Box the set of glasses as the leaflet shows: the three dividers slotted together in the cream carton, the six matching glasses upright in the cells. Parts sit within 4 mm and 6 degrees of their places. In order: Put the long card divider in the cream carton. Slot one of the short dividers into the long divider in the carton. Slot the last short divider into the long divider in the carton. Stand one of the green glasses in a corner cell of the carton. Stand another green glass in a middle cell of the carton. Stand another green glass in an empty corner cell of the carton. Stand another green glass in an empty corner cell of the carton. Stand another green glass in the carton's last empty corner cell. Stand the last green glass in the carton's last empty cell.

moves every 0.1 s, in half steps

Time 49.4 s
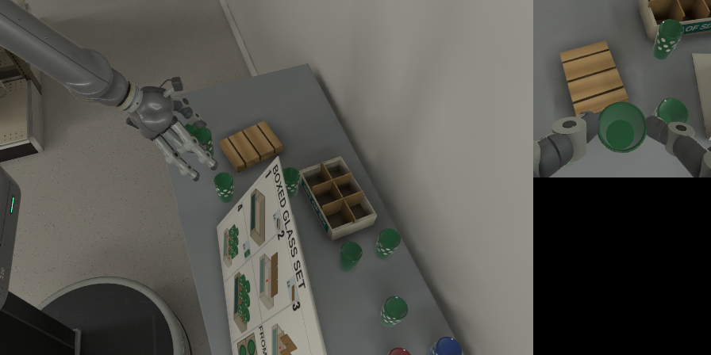C557 R461697409563577510516500401039t500468675i530600674m500530678r470597675e356568390

R602486519
R606496520
R606498520i500498501r500499500
R605498517
R605498517
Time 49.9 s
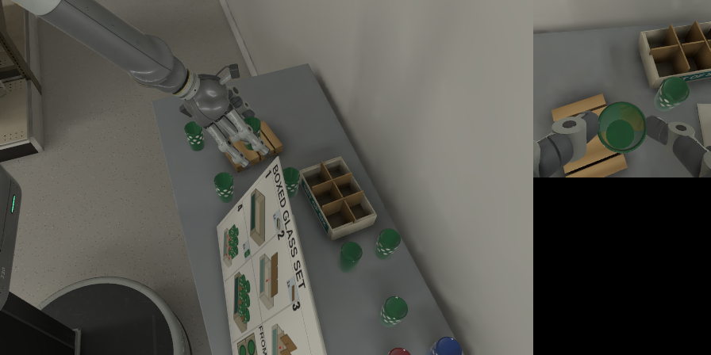C557 R488695414563577510515500401039t500468675i530597676m500530678r470595676e382569392

R606500512
R607500506
R605498493
R598498476
R575498445
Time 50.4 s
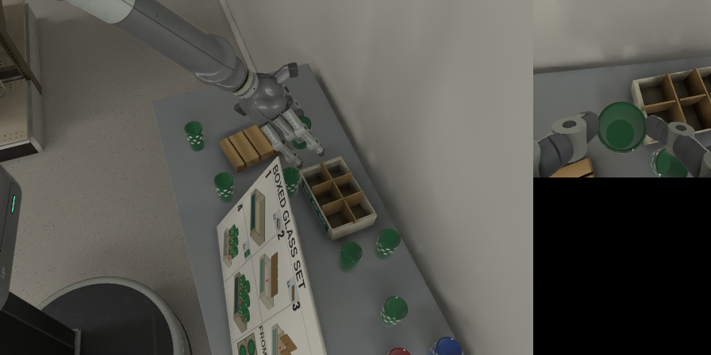C557 R520695414563577509515500401039t500468675i530596676m500530678r470595676e407574387

R548500419
R525504423
R511510441
R504510470
hold
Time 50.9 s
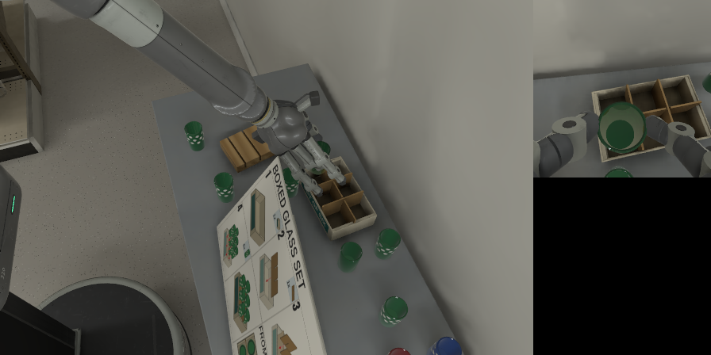C557 R528697398564576510516500401039t500468675i530596676m500530678r470595676e419571377

R498500500
hold
R500502498
R500518498
R500536500
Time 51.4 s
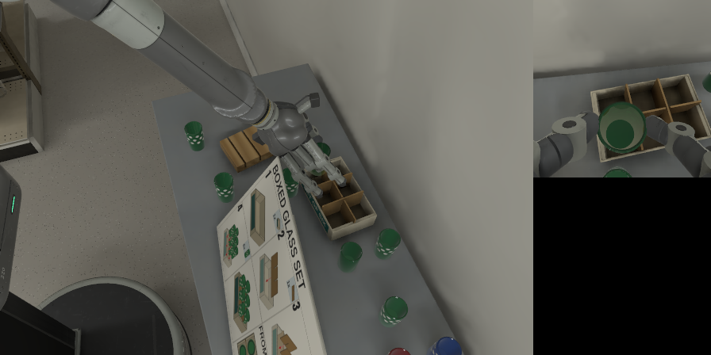C557 R527699397563577510516500401039t500468675i530596676m500530678r470595676e419572378

R500552500
R500560500e512548525
R500560498
R498552500
R498540500
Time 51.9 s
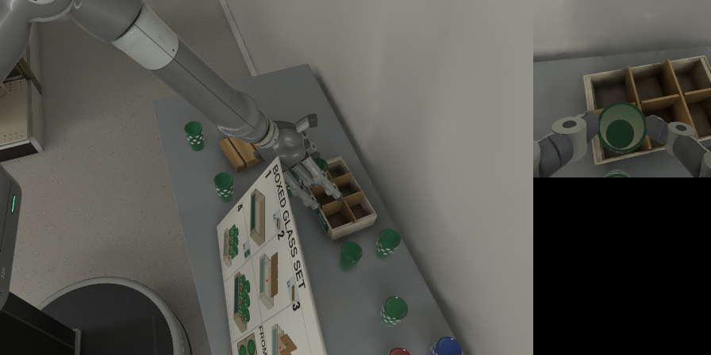C557 R528714397563577510516500401039t500468675i530596676m500530678r470595676e423584383

R498528500t500509498m500485496
R500514500t500503500m500494499
Rt500499500m500501500
Rt500498500m500502500
Rt500497500m500503500
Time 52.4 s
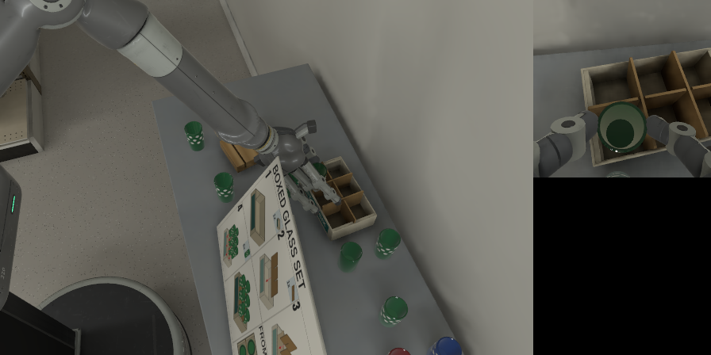C557 R528718397564577510516500401042t500466676i530596676m500532678r470595676e424587384

Rt500496500m500503500
hold
Ri500509495m500503500r500510495
Ri500517490r500519489
Ri500517490r500520488
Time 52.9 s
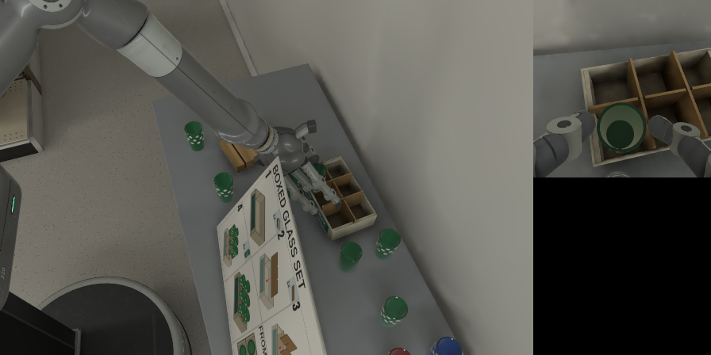C557 R528718397564577510516500401050t500462676i530603672m500536678r470603672e424587384

Ri500516489r500519487
Ri500514490r500513490
Rr500509493
Ri500507494r500505496
hold
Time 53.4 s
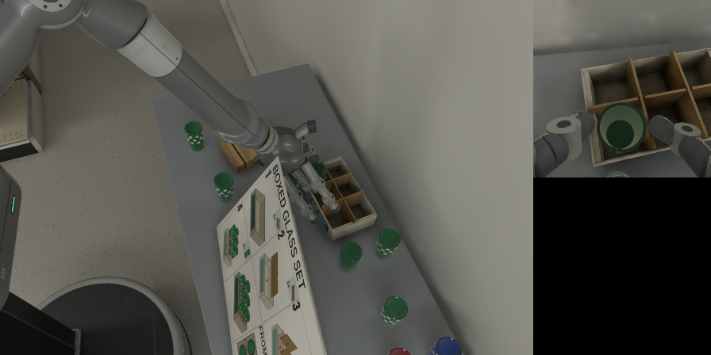C557 R527718397564577510516500401050t500462676i530623659m500536678r470624658e424587384

R498498500
R500478500
R500454502t500496500m500503500
R486442522500504500500
R471444545500510500500
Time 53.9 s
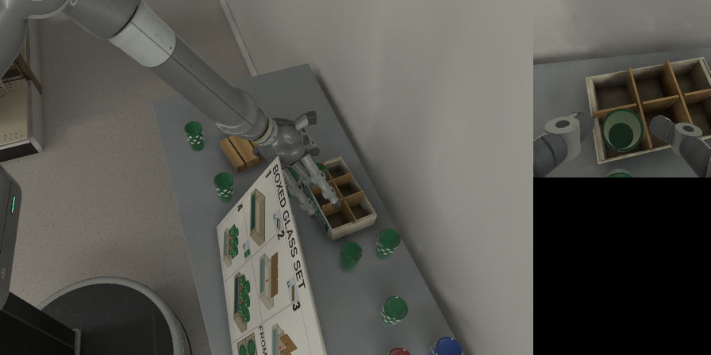C557 R526710399564577510515500401054t500460676i530624657m500538678r470624657e420581384

R457464569498514500500
R444486581498516500500
R432498579500516500500
R422500567500514500500
R411500538498514500500
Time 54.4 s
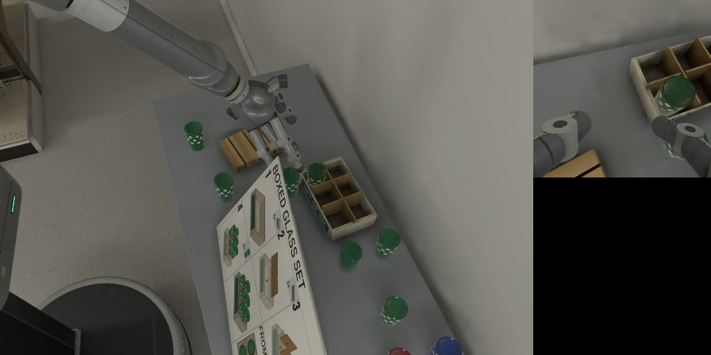C557 R510705418564577501501500400057t500459676i530624657m500539678r470624657e394586399

R405500507498514500500e398512526
R409500473500514498500e413494510
R419500444500516498500e424488502
R426502427500516500500e433486498
R431502424498514502500e442486493
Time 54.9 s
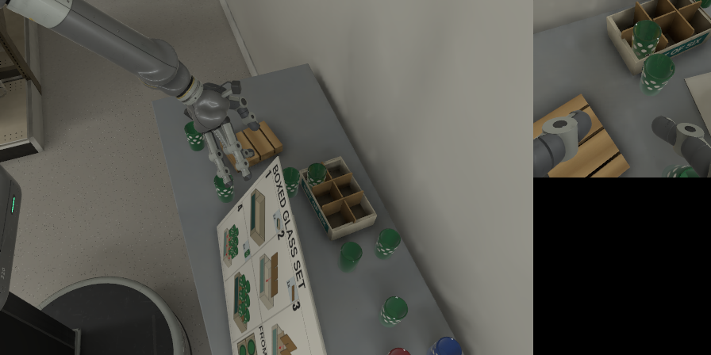C557 R486705409564576492487501401057t500459676i530624657m500539678r470624657e371585401

R435502423498510502500e447486492
R439502424500508500500
R452512440
R469522462
R487518483
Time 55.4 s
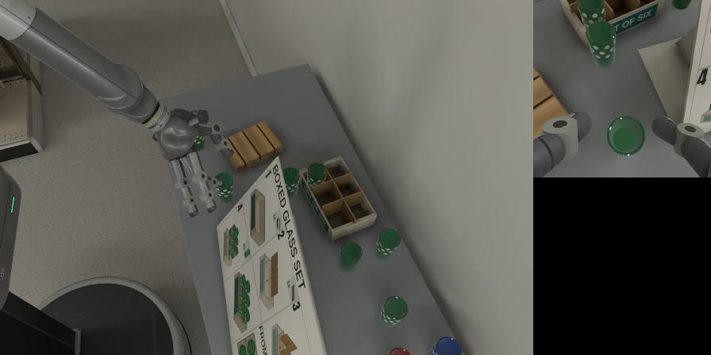C557 R471708392563576489481501402057t500459676i530624657m500539678r470624657e361582399

R497506495
hold
hold
R500520500
R500538500
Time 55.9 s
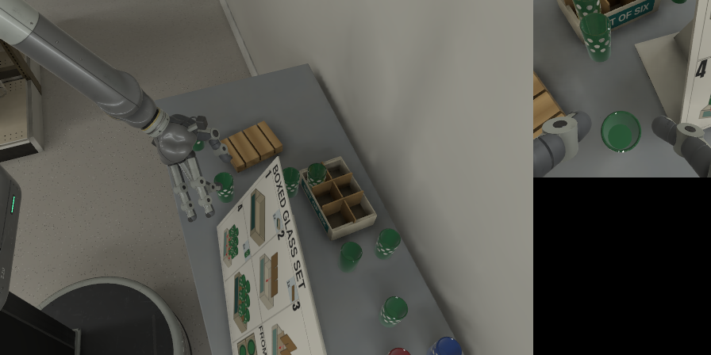C557 R471712391563577488481500402057t500459676i530624657m500539678r470624657e361583400

R500540500
R500534500
R498528500
R500522498
R500512500
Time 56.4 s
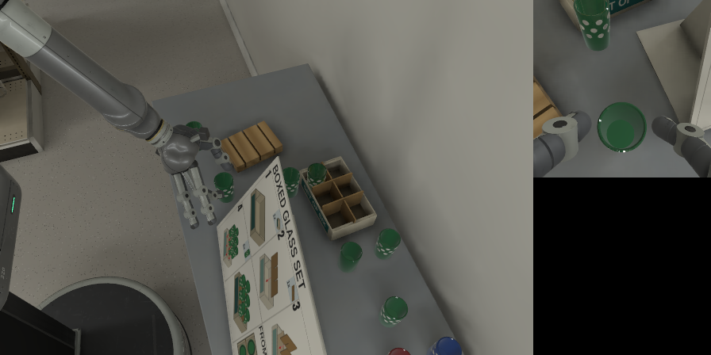C557 R471720391563576488481500402057t500459676i530624657m500539678r470624657e363591403

R500504500
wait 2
Rt500505500m500495500
hold
Rm500495500
Rt500505500m500495500
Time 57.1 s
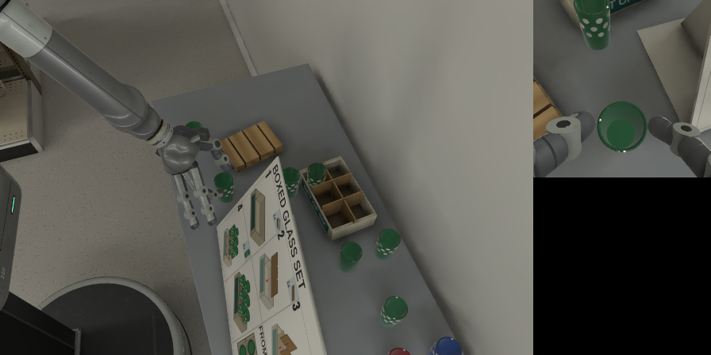C557 R471720392563577488481500402049t500462676i530624657m500535678r470624657e364591404

Rt500505500m500495500
Rt500505500m500495500
Rt500505500m500495500
Rt500502500m500496499
Rt500506498i500495505m500489497r500495504
Rt500510497i500493506m500482494r500493506
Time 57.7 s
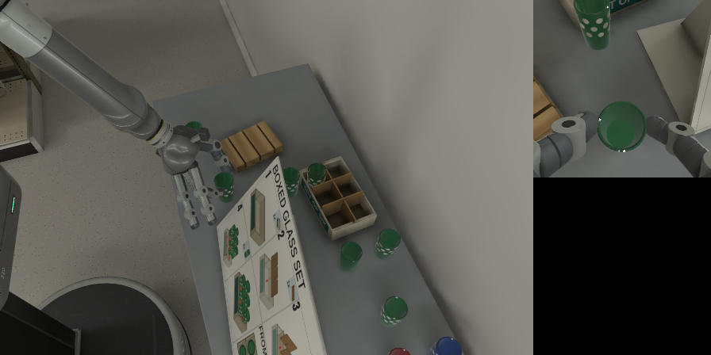C557 R471720392563577488481500402041t500466676i530624658m500531678r470624658e364591404

Rt500511496i500493506m500482494r500493506
Rt500512497i500492506m500481495r500492506
Ri500492506m500482495r500492506
Ri500492506r500492506
Ri500492505r500492505
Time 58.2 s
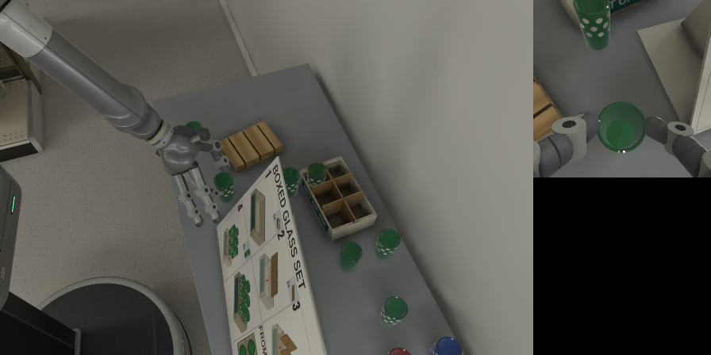C557 R471720392563577488481500402039t500467676i530612667m500530678r470612667e364591404

R500488500i500492505r500492505
R500468500i500493504r500492505
R500442500i500492504r500492505
R500416500
R510412512498498500500i500494503r500496502
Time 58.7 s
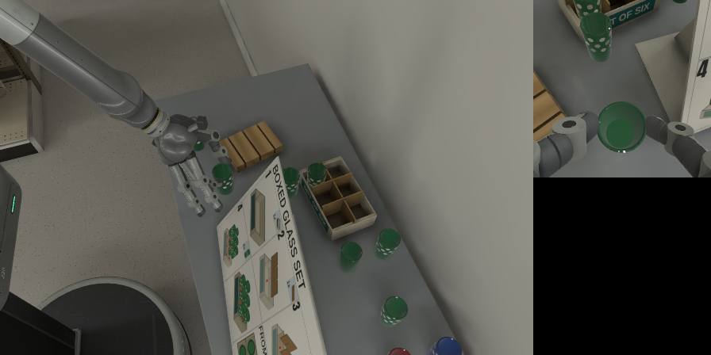C557 R471708392563577488481500402039t500467676i530601674m500530678r470600674e361581399

R530422536i500494503
R550446558500498500500
R562474571r500499500
R570492572500498500500
R577498569r500498501
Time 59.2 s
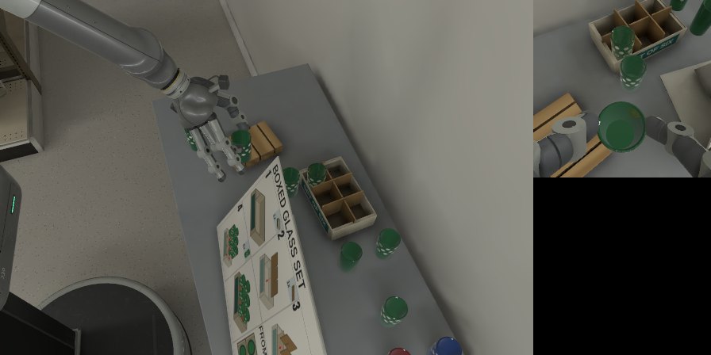C557 R484695407563577489483500401039t500467676i530595676m500530678r470598675e365580399

R585500557500496500500r500497501
R592500540
R598500518502496498500
R601500494502496498500
R597498471
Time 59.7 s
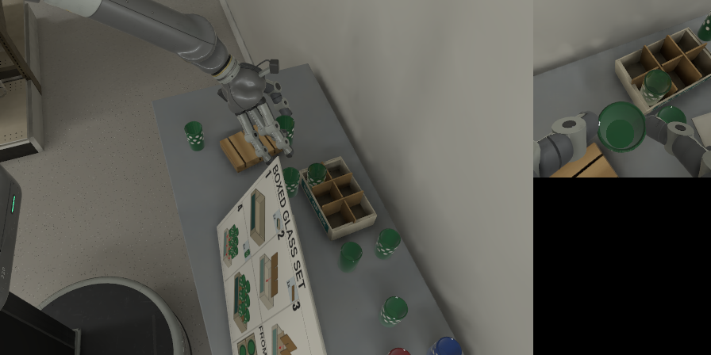C557 R510696416563577490485499401039t500467676i530595676m500530678r470595676e386588401

R592498454502496500500
R586498441
R582498434502496498500
R578498431
R578498433500496500500
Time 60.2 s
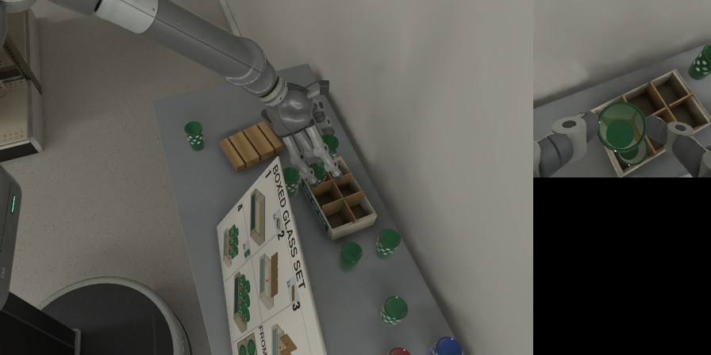C557 R534696400564577492488500401039t500467676i530595676m500530678r470595676e410586392

R568502443
R551510457
R529510475
R510504490
R500500498
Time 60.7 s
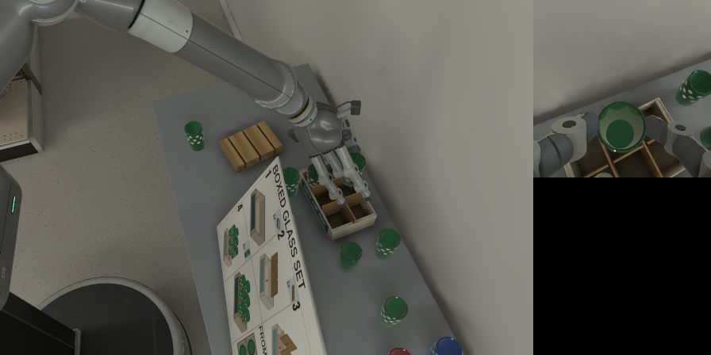C557 R546697390564577493489499401039t500467676i530595676m500530678r470595676e422587385

hold
hold
R498520500
R498540498500498498500
R500554498
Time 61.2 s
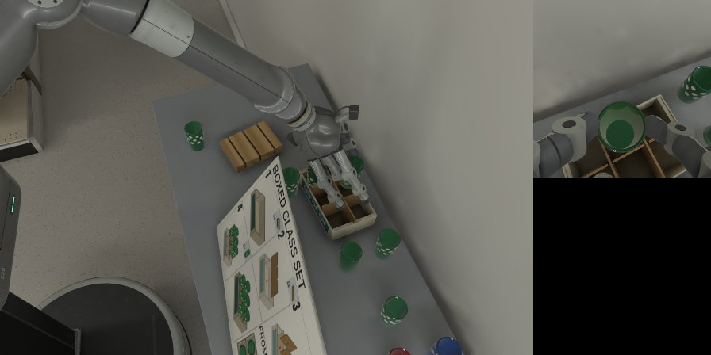C557 R546702390564576493490500401039t500467676i530595676m500530678r470595676e423589386

R500560500500500500500
R498558500
R500552500
R500538498
R500526498t500509498m500486496
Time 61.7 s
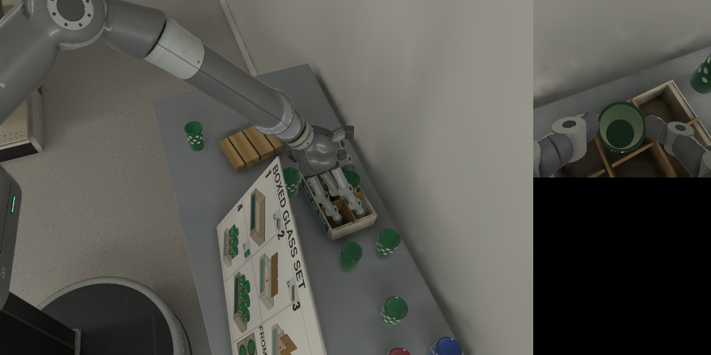C557 R546717390564577493490499401039t500467676i530595676m500530678r470595676e426600388

R498512500t500503499m500495499
R498504500t500499500m500501500
Rt500498500m500502500
Rt500497500m500503500
Rt500495500m500504500
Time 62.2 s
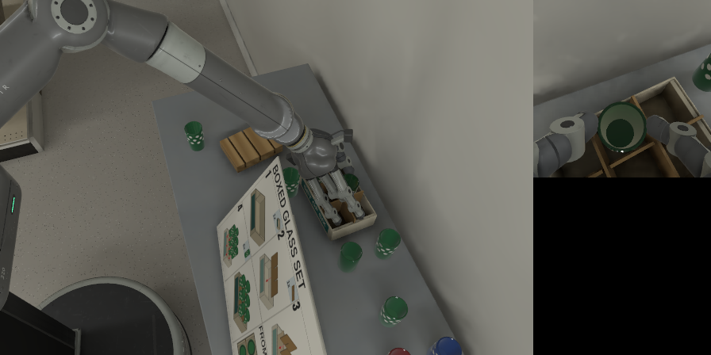C557 R546718390564576493490500401043t500466676i530595676m500532678r470595676e427601388

hold
Rt500497500i500507497r500507497
Rt500499500i500517491r500517491
Ri500519489m500501500r500517491
Ri500515490r500516490
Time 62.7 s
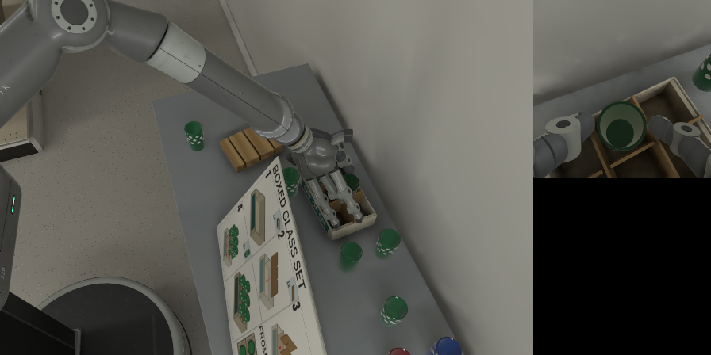C557 R546718390564576493490499401050t500462676i530609670m500536678r470608670e427601388

Ri500512491r500514490
Ri500511491r500511491
R500496500r500508493
R500476500i500505495
R501454496500502500500t500497500m500503500r500503497
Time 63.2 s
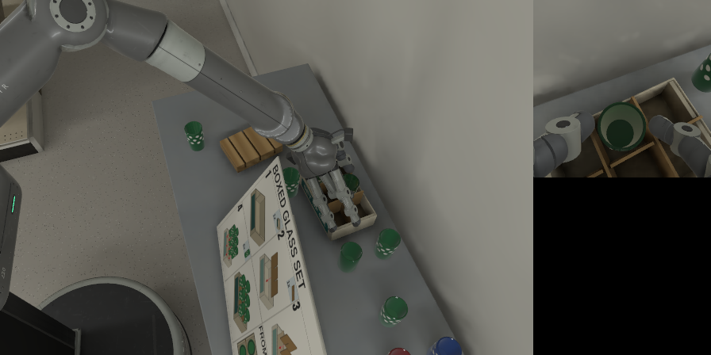C557 R546716390564576493490499401051t500462676i530623658m500536678r470623658e426600388

R508442477502512502500e494464491
R519444455502522502500i500501499e500478492
R527466430499530504500e510500492
R532486416501532504500i500501500e522518490
R533498409501532504500e529528487
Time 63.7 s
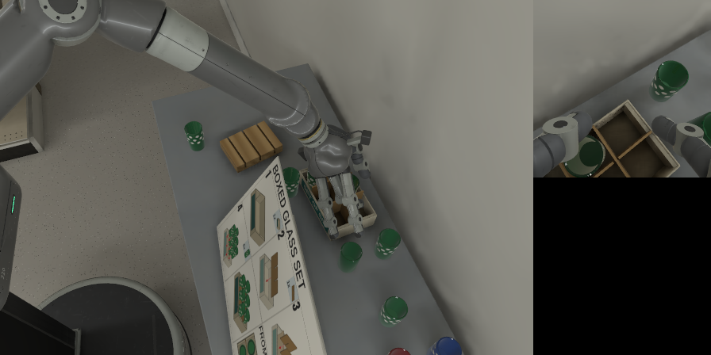C557 R551705375559578481469500405056t500459676i530625656m500539678r470625657e428596385

R532500406501532504500e534532484
R528500405502534502500e534528480
R526500405502534502500e538524472
R524498405502532502500e538528472
R522500404502528502500e536526470
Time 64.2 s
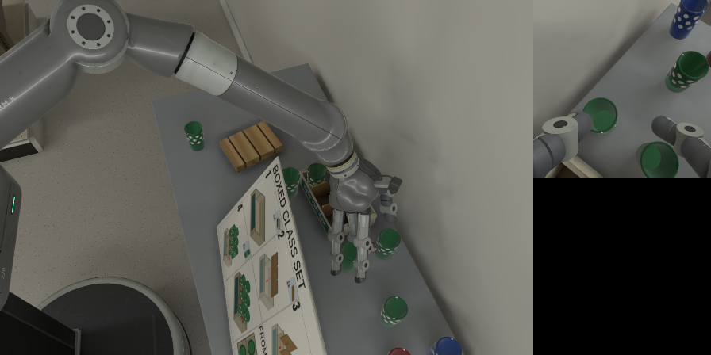C557 R558705351549580466443500418056t500459676i530625657m500539678r470625657e438604379

R518500406500518502500e536506462
R516500401e534492458
R514500403e531482455
R513504411e529484455
R511512433e525498464
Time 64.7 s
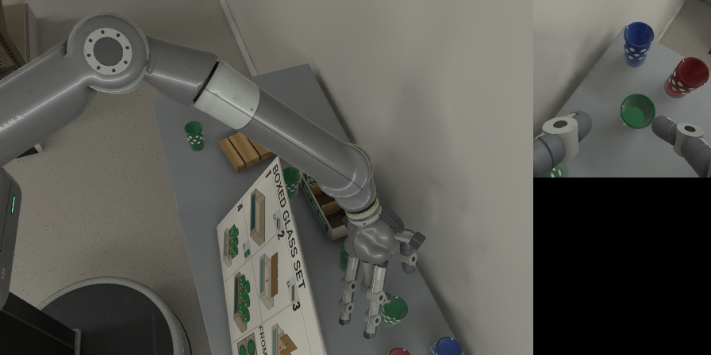C557 R563705325544581461434500424056t500459676i530625657m500539678r470625657e448603367

R506518458
R501514482
hold
hold
R500518500
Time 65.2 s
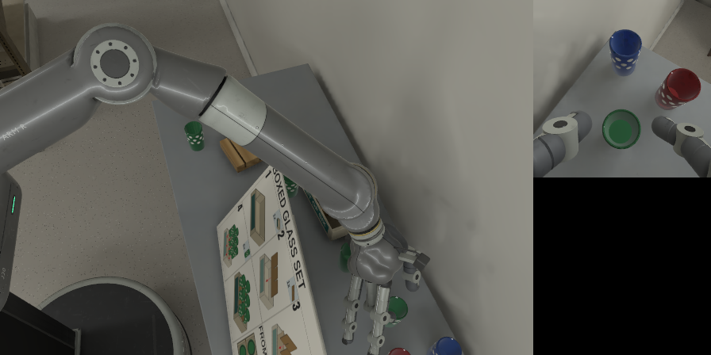C557 R564708317544581461435500424056t500459676i530625657m500539678r470625657e450604364

R500536498
R500542498
R500534500
R500528502
R500524500
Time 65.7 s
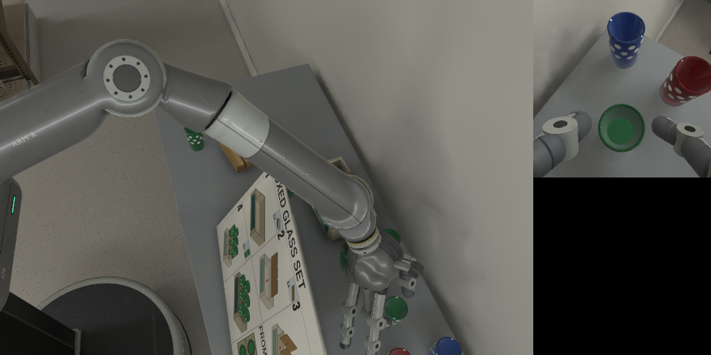C557 R564717316544581461434500424056t500459676i530625657m500539678r470625657e451611363

R498514500
R498504500
hold
hold
Rt500504501m500495500
hold
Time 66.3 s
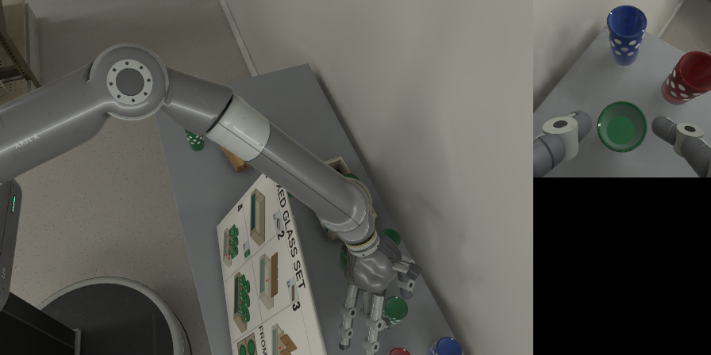C557 R564720316544581461435500424055t500459676i530625657m500538678r470625657e452612363

Rt500505500m500495500
Rt500505500m500494500
Rt500506500m500494500
Rm500494500
Rt500501500m500499500
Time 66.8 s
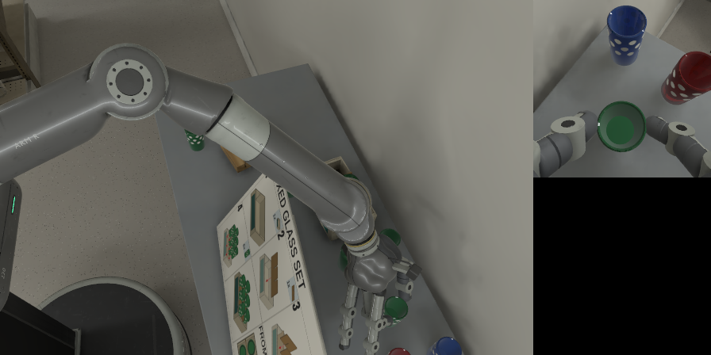C557 R564719316544581461435500424042t500466676i530625657m500531679r470625657e452612363

Rt500504499i500499501m500492498r500498502
Rt500509497i500495504m500486495r500494505
Rt500512496i500491508m500481494r500493506
Rr500492506
Rt500513497i500492506m500482495r500492506
Rt500512497i500492506r500492506
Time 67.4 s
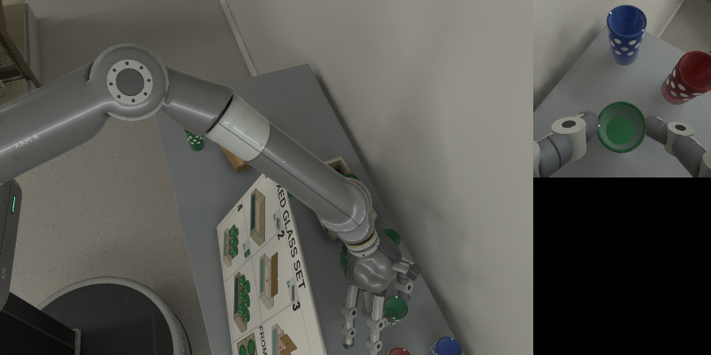C557 R564720316544581461435500424039t500467676i530616664m500529678r470616664e452612363

Ri500492506r500492505
Ri500492505r500492505
R500494500i500495503r500492505
R500476500i500498501r500492505
R500452500i500496502r500492505
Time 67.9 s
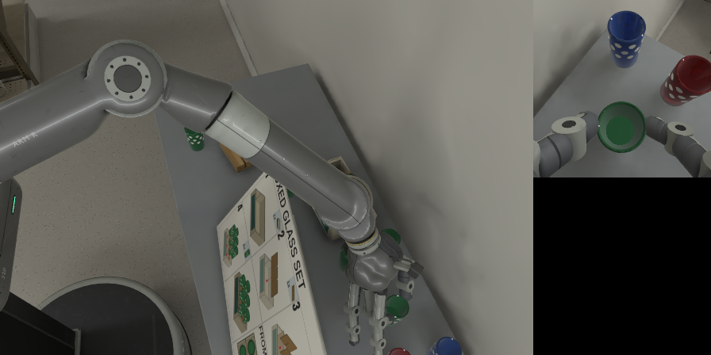C557 R564718316544581461435500424039t500467676i530606671m500530678r470604672e451610364

R500424502r500491504
R499408508
R491414535i500496502r500495502
R486436566i500496502
R483464592
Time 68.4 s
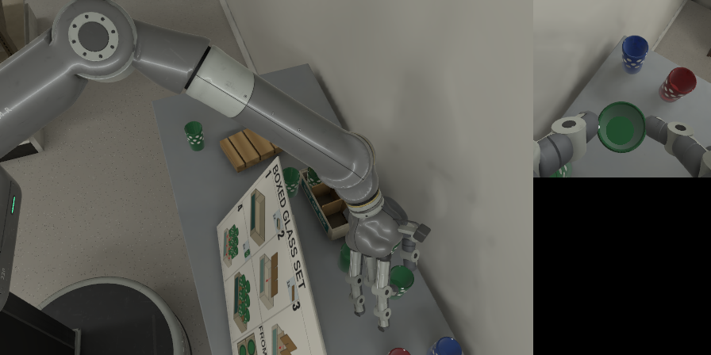C557 R562696327545581462435500424039t500467676i530600674m500530678r470595676e445597368

R483486605i500496502
R480498606
R479500604
R481500604
R480500606
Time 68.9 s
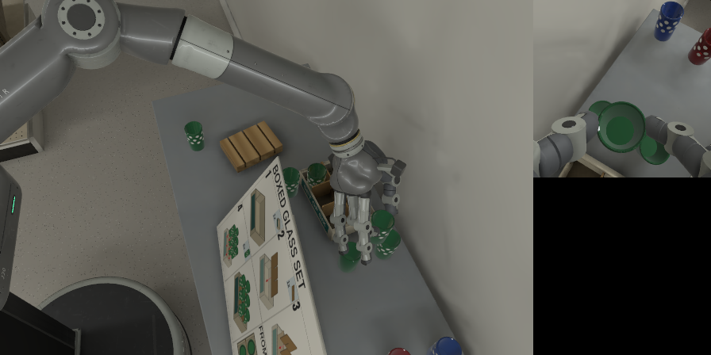C557 R557695353544581461434500424039t500467676i530597676m500530678r470594676e435602381

R481502604
R481502600
R485508579
R490512553
R495510526
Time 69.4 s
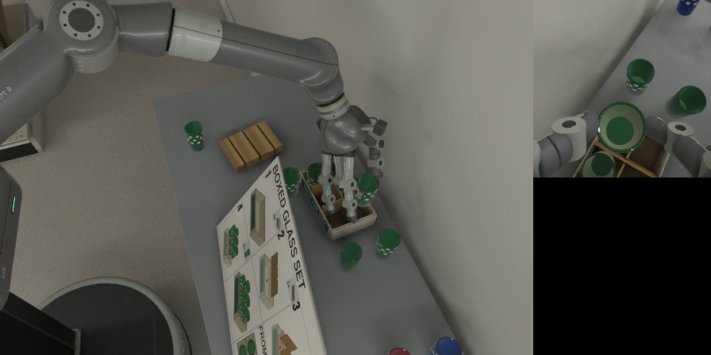C557 R552697378544581461434499425039t500467676i530597676m500530678r470594676e429610388

hold
hold
hold
R498500500
R498502500
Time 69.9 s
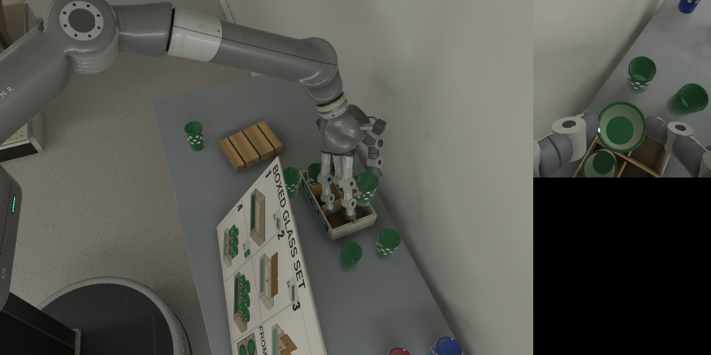C557 R552697378544581461435500424039t500467676i530597676m500530678r470594676e429610388

R500518500
R500538498
R500554498
R500558500
R498558500
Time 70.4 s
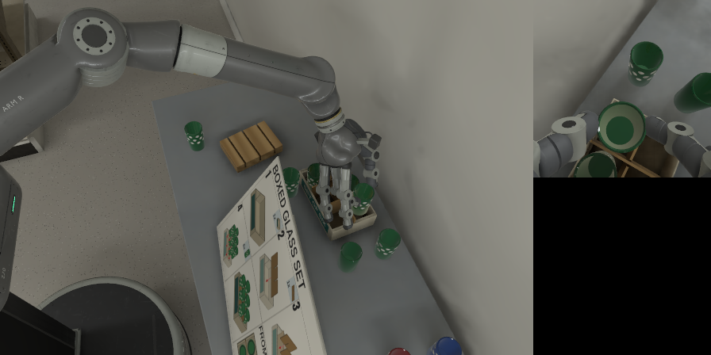C557 R552710378544581461434499425039t500467676i530597676m500530678r470594676e431617388

R500554500
R500540500
R500526500t500509498i500499500m500486496
R500512500t500503499m500495499
Rt500499500i500501500m500501500
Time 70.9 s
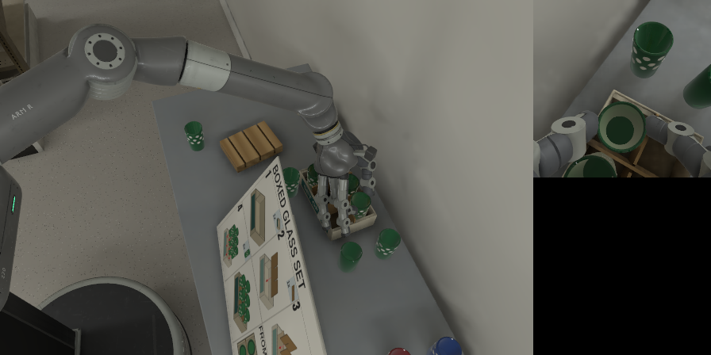C557 R552718378544581461435500424040t500466676i530596676m500530678r470594676e432624387

Rt500498500i500501500m500502500
Rt500497500m500503500
Rt500496500m500504500
Rt500496500
Rt500498500i500509495m500503500r500510495
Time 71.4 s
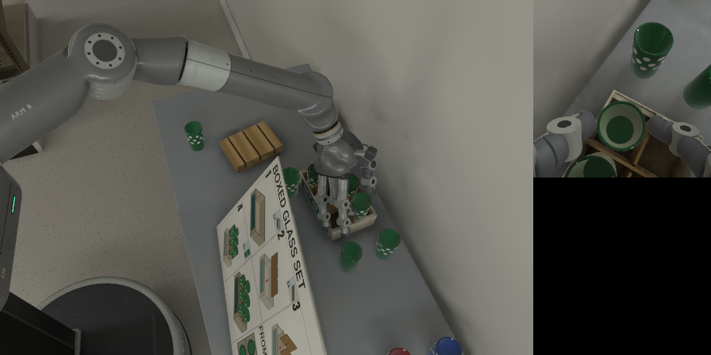C557 R552718378544581461435500424049t500462676i530597676m500535678r470594676e432624387

Ri500515491r500517491
Ri500520487r500517491
Ri500518487r500516490
Ri500513490r500515489
Ri500508493
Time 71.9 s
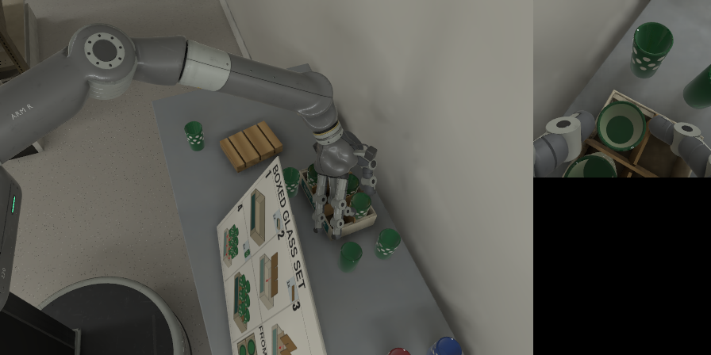C557 R552718378544581461435500424051t500462676i530621660m500536678r470619662e432624387

Rr500508494
Ri500503498
R500496500
R500476500
R501454496500498500500t500496500m500503500r500501499
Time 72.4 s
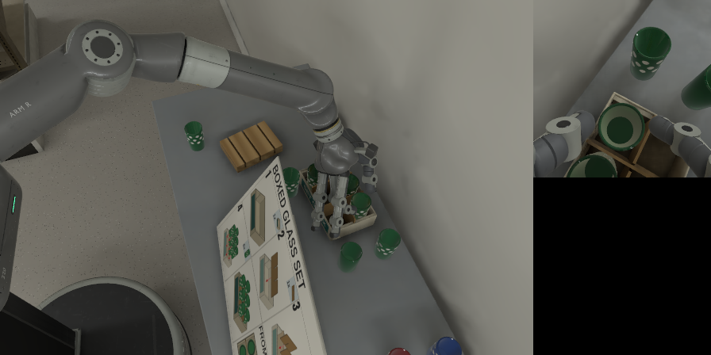C557 R552714378545581461435500424051t500462676i530625657m500536678r470623658e432622387

R510442481502488502500
R520446461503476505500t500497500
R531466441505470505500r500502498
R540486430505468505500e546426437
R544498427503466507500
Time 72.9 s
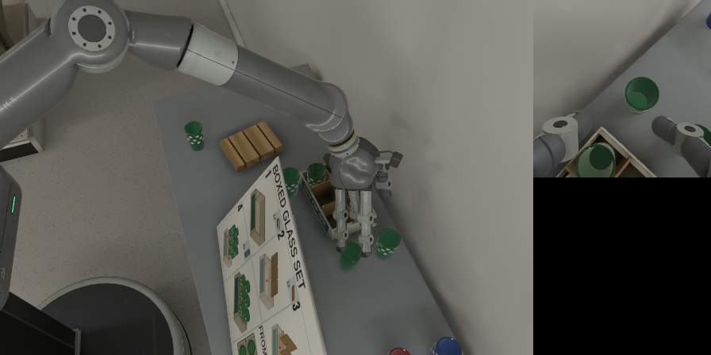C557 R559705366549583474453500412056t500459676i530625657m500539678r470623659e437603379

R541504430503468507500
R530512449503474505500r500503497
R518516469504482503500
R506512487502490500500
R501504496
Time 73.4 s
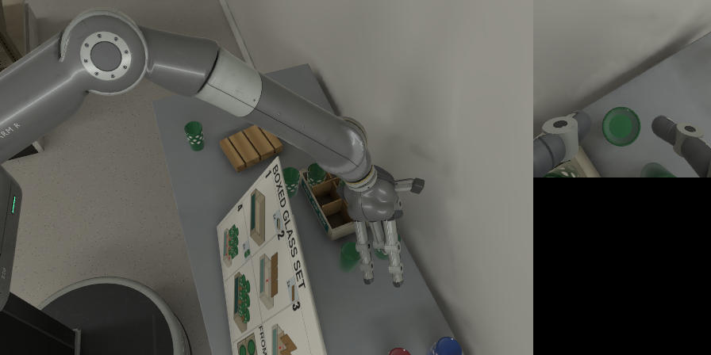C557 R566708354550585486473500404056t500459676i530625657m500539678r470622659e448596363

hold
hold
R500520500
R500538500
R500542500
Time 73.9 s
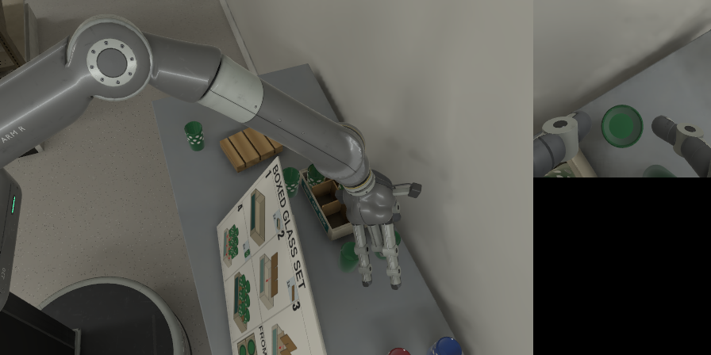C557 R566714355550586486473500404056t500459676i530625657m500539678r470622659e449599363

R500534498
R498528498500500500500
R498524500
R500512500
hold
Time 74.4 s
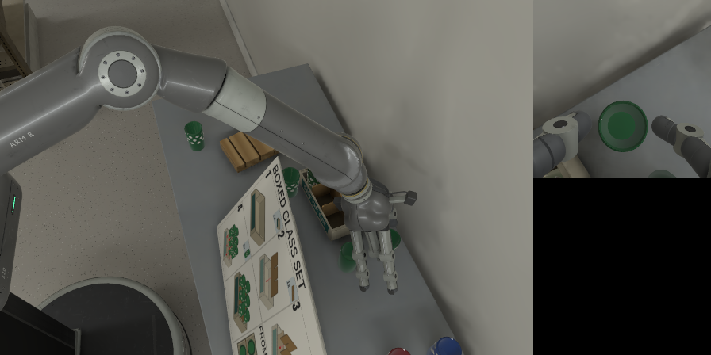C557 R566719354550586486473500404056t500459676i530625657m500539678r470622659e450604363

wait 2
Rt500504500m500495500r500502498
R500500500t500505500
Rm500495500
Rt500505500m500495500
Rt500505500m500495500
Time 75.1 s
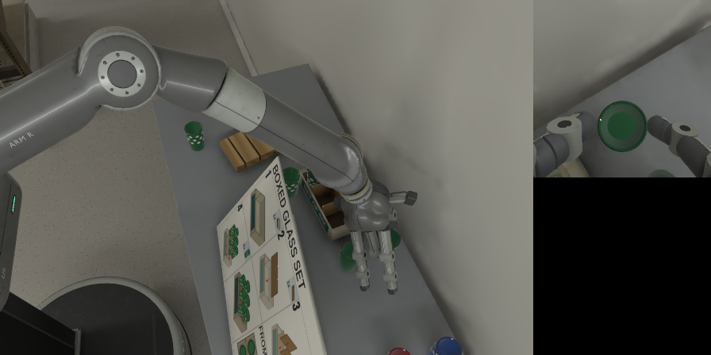C557 R566719354550586486473500404047t500463676i530625657m500534678r470621660e450604363

Rt500505500m500495500
Rt500501500m500499500
Rt500504499i500498501m500493498r500502498
Rt500508498i500495505m500486496r500499501
Rt500512497i500493506m500481494r500495504
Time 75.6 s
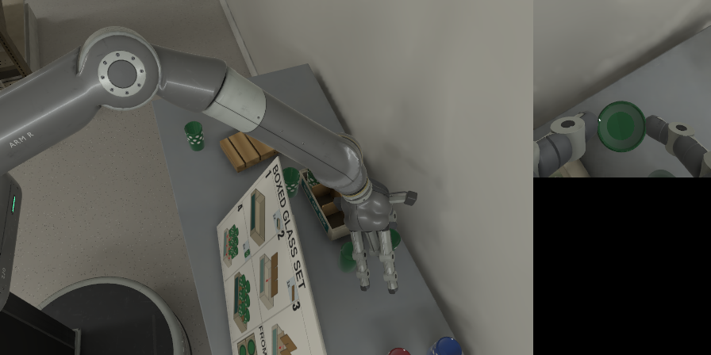C557 R566719354550586486473500404040t500466676i530622659m500530678r470620661e450604363

Ri500492506r500492506
Rt500512497i500492506m500482495r500491507
Ri500492506r500492506
Rt500512497i500492505r500492505
Ri500492505r500496502
